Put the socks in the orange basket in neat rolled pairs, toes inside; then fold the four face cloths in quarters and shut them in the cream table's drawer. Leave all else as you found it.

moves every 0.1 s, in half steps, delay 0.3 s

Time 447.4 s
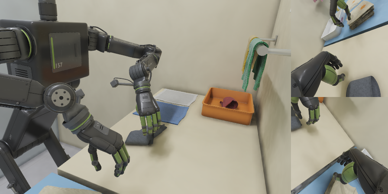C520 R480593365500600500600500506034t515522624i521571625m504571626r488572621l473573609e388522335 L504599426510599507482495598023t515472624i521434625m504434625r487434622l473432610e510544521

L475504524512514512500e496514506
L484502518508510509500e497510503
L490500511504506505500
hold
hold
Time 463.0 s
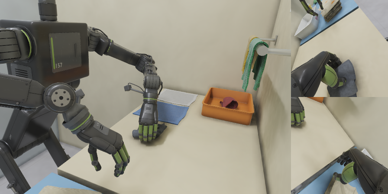C520 R480593365500600500600500506034t515522624i521571625m504571626r488572621l473573609e388522335 L505615447502598519510481598046t515484624i521423625m504422625r487422622l472421609e502557536

L499496512494500501500t500495500i500505500m500505500r500505500l500505500
L499496513494500501500t500496500i500504500m500505500r500505500l500505500
L500496511494500501500t500496500i500504500m500505500r500505500l500505500
L500496509492500501500t501496500i500504500m500505500r500505500l500505500
L500496509490500502500t501496500i500504500m500505500r500506500l500505500
L500496509489500500500t500496500i500504500m500505500r500506500l500505500
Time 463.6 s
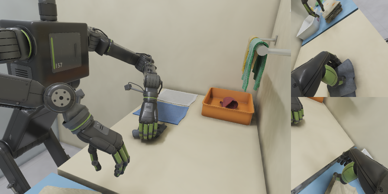C520 R480593365500600500600500506034t515522624i521571625m504571626r488572621l473573609e388522335 L505615449502599516510484598033t514478624i521430625m504430625r487430622l472428609e502557539

L500496511487500501500t500496500i500504500m500505500r500506500l500505500
L500496511486500502500t500496500i500505500m500505500r500506500l500505500
L500498511486500502500t500495500i500505500m500505500r500506500l500505500
L498498510484500503500t500495500i500505500m500506500r500506500l500506500
L500498511483500501500t500495500i500505500m500506500r500506500l500506500
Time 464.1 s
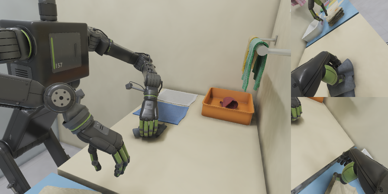C520 R480593365500600500600500506034t515522624i521571625m504571626r488572621l473573609e388522335 L506614451500600505510495599020t515472624i521436625m504438626r487439622l472437609e499557546

L500498511481500502500t501495500i500506500m500506500r500506499l501506500
L500498511481500502500t501494500i500506500m500507499r500507499l501506500
L500498509487500501500t501493500i500507500m500508499r500506499l500506500
L498500505494500501500t500497499i499508499m500508498
Li499510498m500504498r501503500
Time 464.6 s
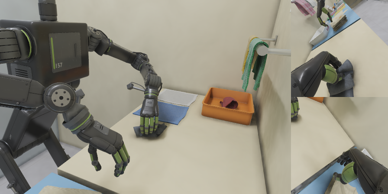C520 R480593365500600500600500506034t515522624i521571625m504571626r488572621l473573609e388522335 L506613452499600490510510599011t515469625i521442626m504444627r487447622l472446609e495557552

Lt501488497i499508497m501505497
Lt502480495i499509497m501506497
Lt503473492i499510495m501508496
hold
Li499512495
